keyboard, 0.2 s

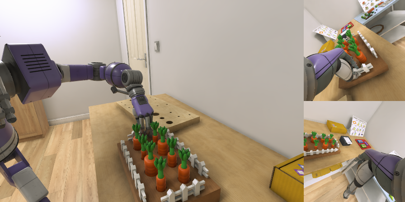R -315 109 296, 0 100 0, 84 0 -55, 96, tips 15 -12 123, 21 106 124, 4 106 125, -13 107 122. L -54 314 560, 0 100 -3, -46 3 89, 6, tips 14 -36 124, 24 -58 125, 6 -57 125, -10 -43 56. Base. Camera 391, -2 32 95, 100 5 0

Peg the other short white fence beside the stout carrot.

L> z2 thumb 0 12 4 index 1 -7 2 middle 0 -7 2
